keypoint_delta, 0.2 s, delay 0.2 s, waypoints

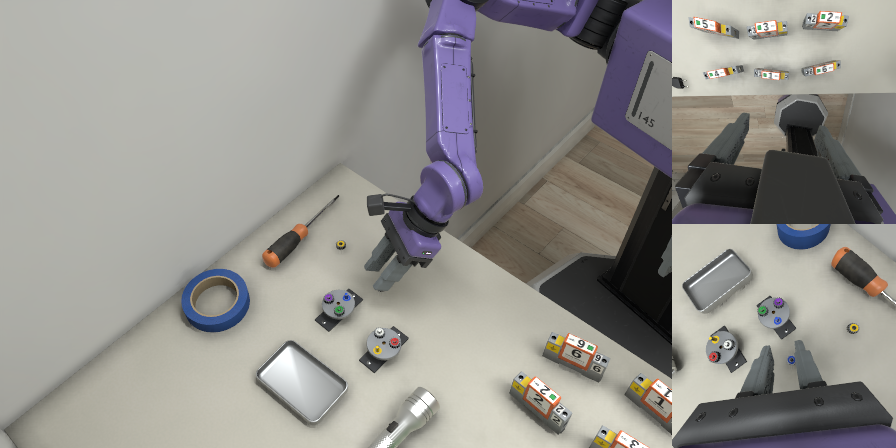R 11 931 646, -53 83 -18, -32 0 95, 31. L 417 755 478, 0 100 0, -56 0 83, 94. Camera 985, -5 78 63, 100 6 0

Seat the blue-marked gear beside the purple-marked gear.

R501514509499499498498499498 L499500500500501500501501500
